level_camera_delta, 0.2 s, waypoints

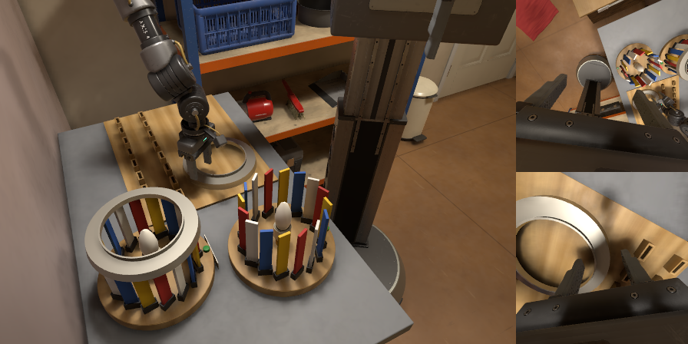R -155 689 759, 0 100 0, -43 0 -90, 62. L 289 213 461, 0 100 0, -99 0 14, 110. Base. Camera 759, 0 68 73, 100 0 0

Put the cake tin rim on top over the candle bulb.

R501506500 L500500500 B500500500
